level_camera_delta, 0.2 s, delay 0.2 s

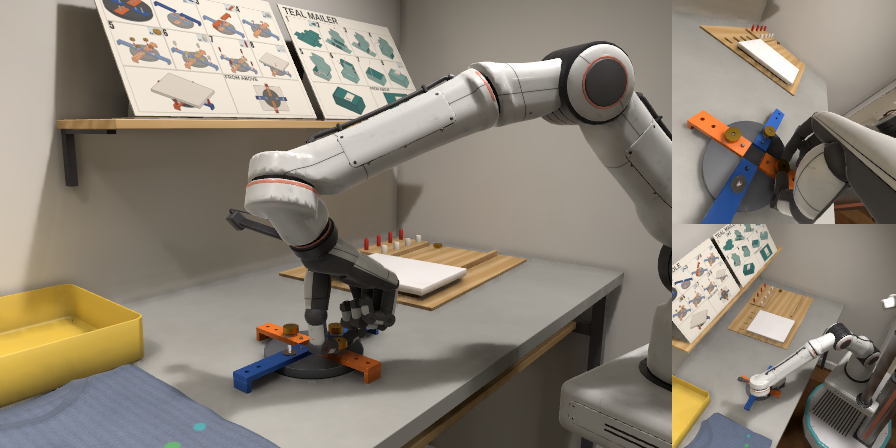R 10 330 774, 0 100 0, 67 0 74, 9, tips 23 44 155, 27 85 157, 9 63 98, -14 59 88, -30 58 80. Base. Camera 358, 0 18 98, 100 0 0

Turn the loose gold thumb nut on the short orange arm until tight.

R499500501500500500507t503496500i499505500m500500499r500500500l500500500 B500500500
